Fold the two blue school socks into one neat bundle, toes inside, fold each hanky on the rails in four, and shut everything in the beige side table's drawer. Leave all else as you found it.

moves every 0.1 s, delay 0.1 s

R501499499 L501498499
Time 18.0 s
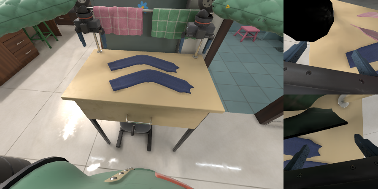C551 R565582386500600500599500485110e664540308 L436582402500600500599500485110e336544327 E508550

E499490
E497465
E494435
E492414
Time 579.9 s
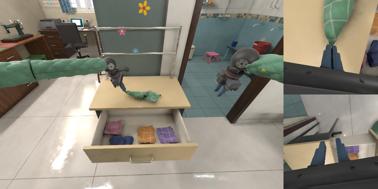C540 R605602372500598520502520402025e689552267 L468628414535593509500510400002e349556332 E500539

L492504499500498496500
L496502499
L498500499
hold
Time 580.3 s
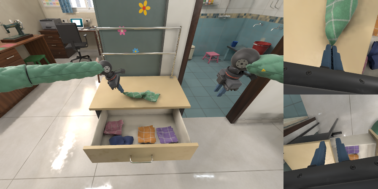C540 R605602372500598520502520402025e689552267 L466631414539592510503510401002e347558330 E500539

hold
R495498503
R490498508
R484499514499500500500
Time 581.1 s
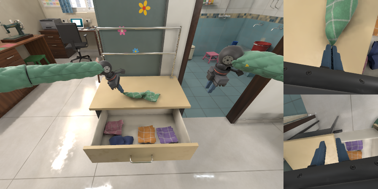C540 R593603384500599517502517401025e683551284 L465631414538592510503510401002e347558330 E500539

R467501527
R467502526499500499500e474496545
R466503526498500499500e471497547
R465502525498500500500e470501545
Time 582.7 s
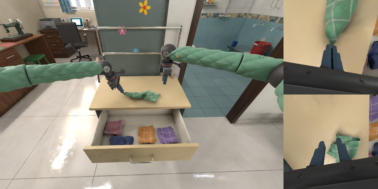C540 R537617422501600502500502400028e635554340 L466630413539592510503510401002e347557329 E500539

R473512511499501501500e469508519
R480509508499501501500
R487505505
R494502501
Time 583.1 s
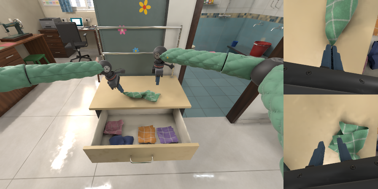C540 R528621426500600500499500400031e626556346 L466630413539592510503510401002e347557329 E500539

hold
R501499499
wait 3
R502499499
hold
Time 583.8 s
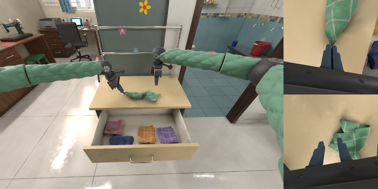C540 R527621426500600500499500400031e626556346 L466630413539592510503510401002e347557329 E500539

R502498499
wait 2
R501499499
R500501498499500500500
R497504497498500500500
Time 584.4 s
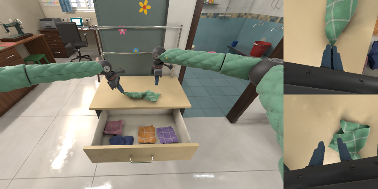C540 R528622426500600500499500400031e626556346 L466630413539592510503510401002e347557329 E500539

R494508496497499500497
R492512494496498500500
R493515494495498500500
R494516494494499500500
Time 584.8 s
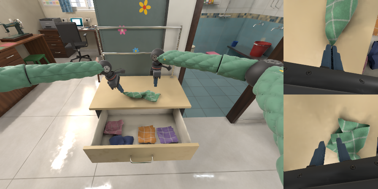C540 R525626425500600495501495400028e623559348 L466630413539592510503510401002e347557329 E500539

R496516495495499500500
R498516495497499500500
R500517496498499500500
R501517497
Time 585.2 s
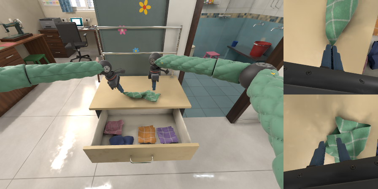C540 R523633423501599489502489401028e620563349 L466630413539592510503510401002e347557329 E500539

R501516498
R501512499
R501507499500500500496
R501502500
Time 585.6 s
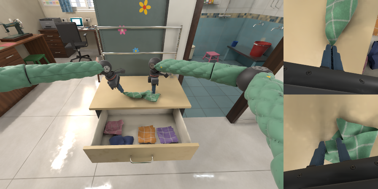C540 R523640423501599488502488401028e620566349 L466630413539592510503510401002e347557329 E500539

R501499500501500500490
R501498501
R501499501500500500497
R501499501
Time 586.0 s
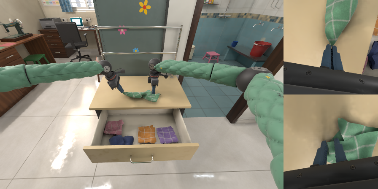C540 R523640423501599489502489401015e620566349 L466630413539592510503510401002e347557329 E500539

R501499501500500500495
R501498501
R500498501500500500497
R500499501
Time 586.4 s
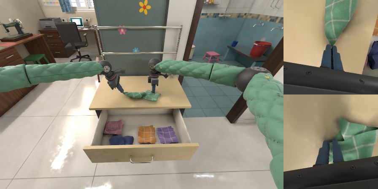C540 R524641424501599488502488401004e619566349 L466630413539592510503510401002e347557329 E500539

R501499501500500500497
R501499501
R501499501
hold
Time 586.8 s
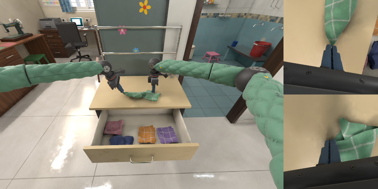C540 R523641425501599488502488401001e618566350 L466630413539592510503510401002e347557329 E500539

hold
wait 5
R500494500502500501500
R499489499503500501500
R499484499504501500500
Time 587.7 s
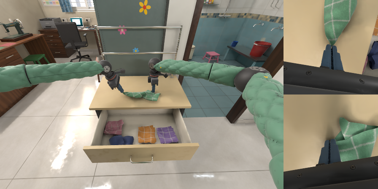C540 R523640425500599490502490401001e619566349 L466630413539592510503510401002e347557329 E500539

R498481499505501500500
R498480499505500501500
R498481499505500501500
R498484499504500501500
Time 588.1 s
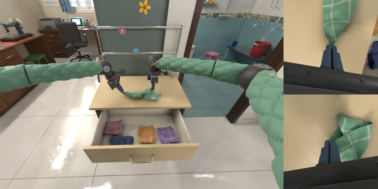C540 R522633425500600496502496400001e621562348 L466630413539592510503510401002e347557329 E500539

R499486499503500500500
R500491499502500500500
hold
hold
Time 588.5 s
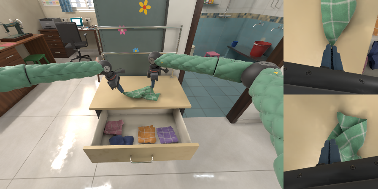C540 R522628425500600500502500400001e622560348 L466630413539592510503510401002e347557329 E500539

hold
R501494497 L501493499499499500500
R502488495 L502487498
R503480492 L503479498499500499500
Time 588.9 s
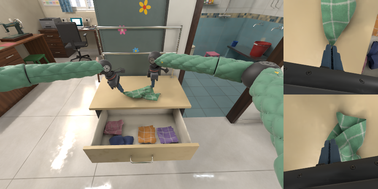C540 R522626425500600500502500400001e623559348 L466628413539592509504509400002e347556329 E500539

R504474490e502489499 L503474497499500498500
R504469488 L504469496498500498500
R505466487 L504466495497500498500
R506468486 L505467494497500498500
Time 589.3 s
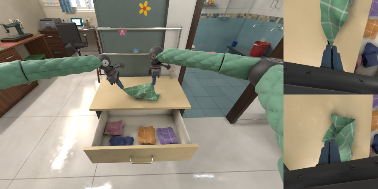C540 R523617420500600500502500400001e626555346 L467618412541591507504506400002e347554329 E500539

R507466486 L505464495498500498500
R507466486 L506464494498500499500e505488504
R507467486e504489497 L506466493
R507467485e505487496 L507465493499501500500
